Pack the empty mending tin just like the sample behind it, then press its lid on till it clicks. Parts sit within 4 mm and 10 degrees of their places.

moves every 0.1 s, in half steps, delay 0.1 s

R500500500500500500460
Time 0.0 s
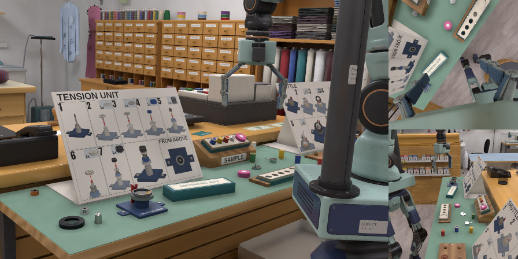C511 R543543556500600500600500501138e587438487

R490504492500500500460
R474510480500500500460
R451520464500506500460
R429526447500514500460
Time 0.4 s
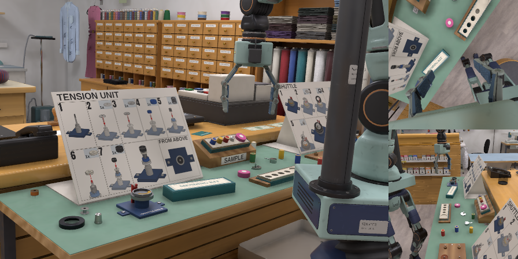C511 R537545552500600500600500499099e586439487

R419530437500522500460
R416532436500526500460e475506509
R416532436500530500466
R417530438501532502500
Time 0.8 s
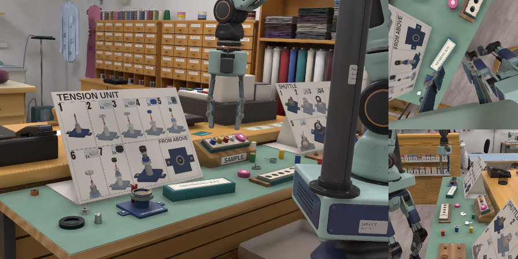C511 R517553536501600500597499477036e579440489

R414530434499530502500
R416532436499530502500
R417532438499532502500
R416532436501532502500
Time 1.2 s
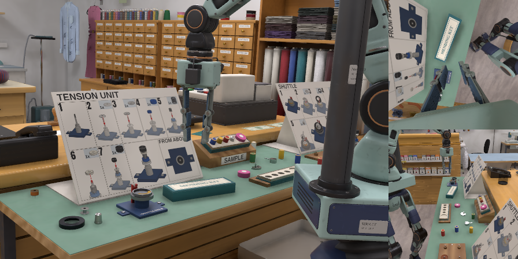C511 R498560522501600500589499454036e568444489

R417530438501530502500
R414530436501530502500
R414532436499530502500
R417532438499530502500
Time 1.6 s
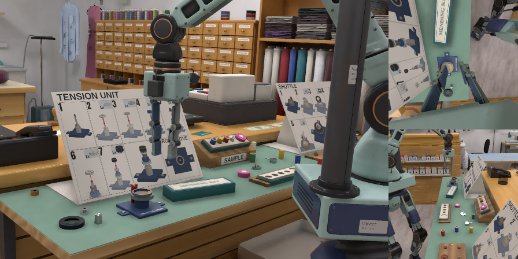C511 R481566509501600500578499437036e554451487

R419530439501532502500
R417530438501532502500
R417534438499526502500
R419538437499518502500
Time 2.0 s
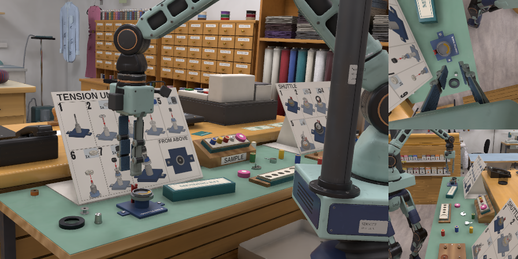C511 R463574496501600500562499421036e539461481

R435538451501510502500
R458538468501504502500
R480528487
R493514498499500502500
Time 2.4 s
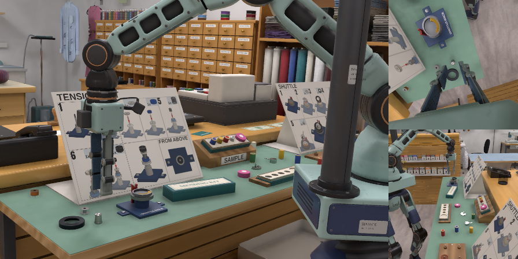C511 R453582488501600500558500418036e530470478

R500506500
hold
R500500500
hold
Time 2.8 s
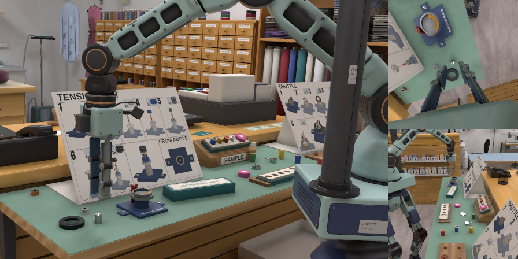C511 R453582488500600500558500418036e530471478

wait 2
R500508500
R498518501
R498530501
R496536501
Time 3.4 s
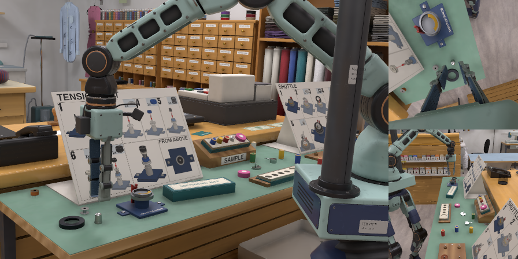C511 R452586488500600500558500418036e529472478

R498540501
R498538501
R500530500
R500520500
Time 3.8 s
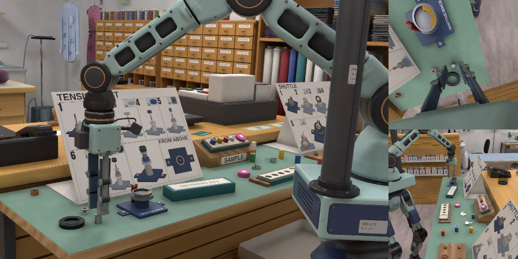C511 R452594488500600500558500418036e526476479

R500510500
hold
hold
R500500500500500500471
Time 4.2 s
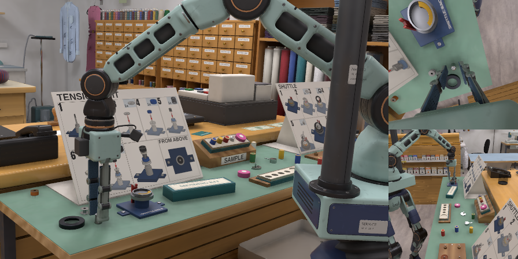C511 R452595488500600500558500418036e526477479

hold
hold
hold
hold
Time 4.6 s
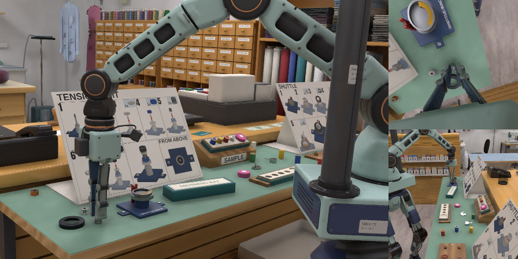C511 R452595488500600500558500418014e526477479

hold
hold
hold
R500480500
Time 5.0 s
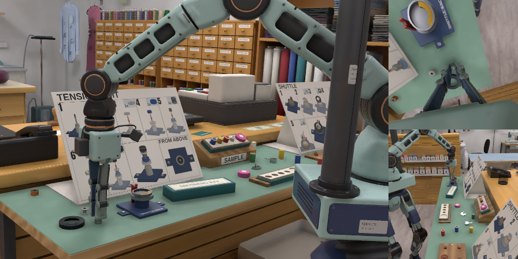C511 R452595488500600500558500418013e526477479

R503458503
R519436516
R538428531
R559442548500498500500
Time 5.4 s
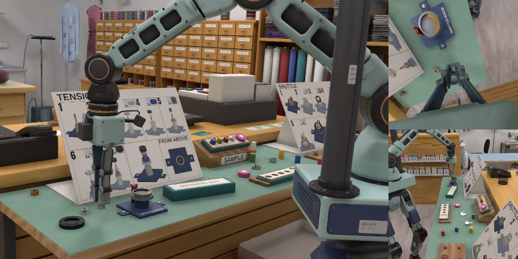C511 R456583491499600500558500418014e532468480

R570466560
R578484564499498498500
R578494566
R578500566501498498500
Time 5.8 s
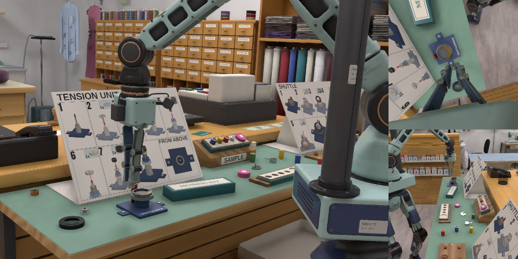C511 R475578507499600500559500419013e544458485

R581500567501496498500
R578500566
R578500566500498500500
R578500566499498498500
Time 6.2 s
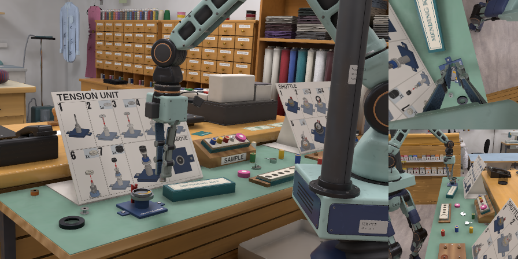C511 R493578522499600500561500421013e553452491

R578500566499496498500
R578502566
R581502567502498499500
R581500567502498499500
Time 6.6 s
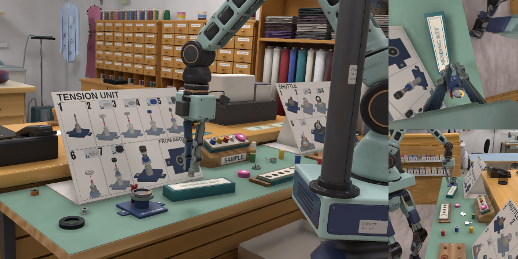C511 R508578534499600500563500422013e562449496

R581500567
R579500568499498498500
R578500566499496498500
R579500568
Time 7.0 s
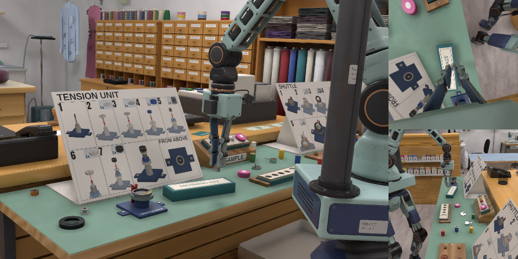C511 R526578549500600499564500423013e569447501

R578500566502498499500
R580500565502498499500
R581498567502498499500
R581500567500498500500
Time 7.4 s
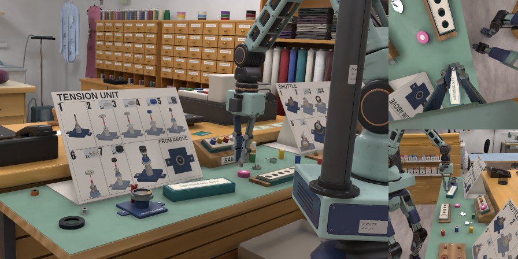C511 R546578566499600500566500424013e575447507

R579500568500498500500
R577500568502498499500
R578500566501496498500
R581502567
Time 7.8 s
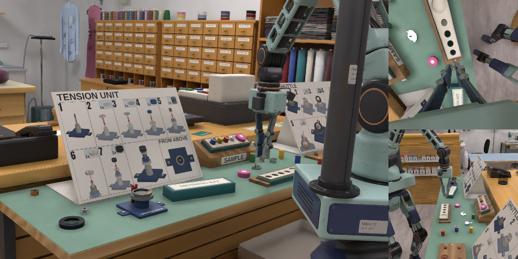C511 R563578580500600500567500426014e581450515

R579504568
R578512566
R572524559
R548534541
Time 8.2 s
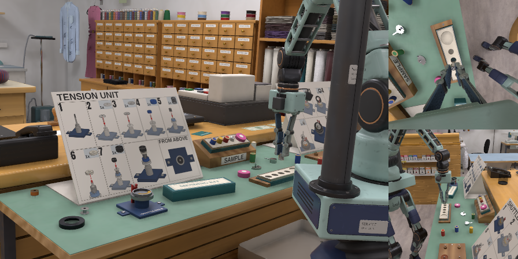C511 R578581593500600499567499426013e586455525

R520536519
R504526505
R500512500
hold
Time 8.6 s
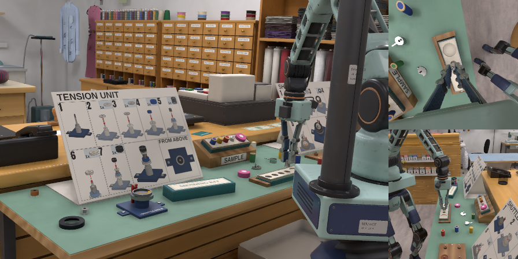C511 R581587595500600500567500426013e586458529

R500500500
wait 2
R500502500
R500508500
R500510500
R500510500
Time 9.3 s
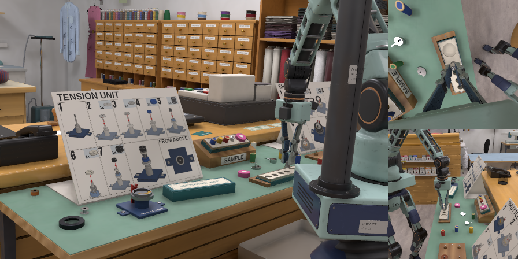C511 R581588595500600500567500426013e586459530

R502510499
R502510499
R500510500
R498512501
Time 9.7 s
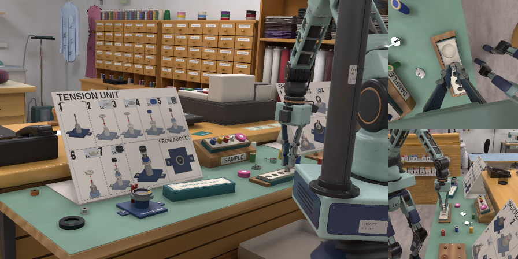C511 R581590595500600500567500426013e586459531

R500512500
R500510500
R500506500
hold
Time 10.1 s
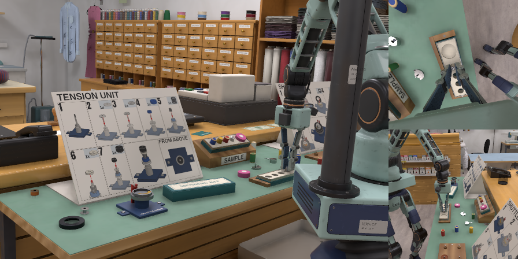C511 R581592595500600500567500426013e586461532

R500500500
hold
R500500500
R500500500500498500511
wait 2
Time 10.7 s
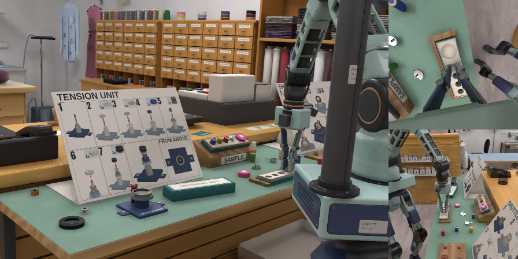C511 R581593595500600500568500427025e586460532

hold
hold
hold
R500482500
R500462500
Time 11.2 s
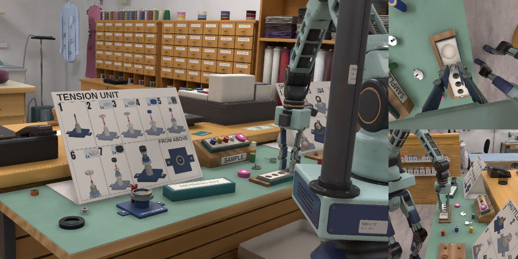C511 R581591595500600500568500427025e586460531

R499452498
R500458500
R500476500
R500492500
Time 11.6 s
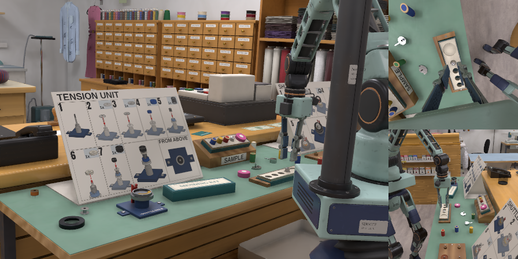C511 R581583595500600500568500427025e587456527

hold
hold
B504498500
B514491500
B527483500
